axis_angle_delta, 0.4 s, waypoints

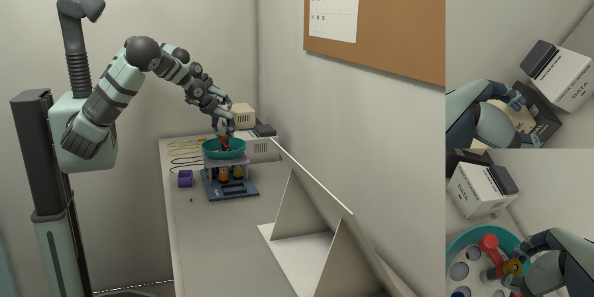R 500 -25 187, 0 0 -100, 97 25 0, 19, tips 11 23 104, 20 54 105, 5 55 104, -8 34 52. L 540 259 197, 1 0 -100, -100 1 -1, 45, tips 12 -10 105, 20 -68 105, 6 -68 105, -9 -34 55. Base. Camera 288 -1310 620, 15 93 -35, 98 -18 -5

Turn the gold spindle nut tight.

right position: 0.1 0.0 0.0; rotation: 0.00 -0.01 -1.00 40.4; gripper: 0.3; thumb: 0.4 1.7 -0.5; index: -0.1 -0.7 -0.2; middle: 0.0 -0.7 -0.2; ring: 0.0 0.1 -0.3
left position: 0.0 0.1 0.0; rotation: -0.78 -0.62 -0.06 0.2; gripper: 4.5; thumb: 0.0 0.0 0.0; index: 0.0 0.0 0.0; middle: 0.0 0.0 0.0; ring: 0.0 0.0 -0.1
base: 0.0 -0.1 0.0
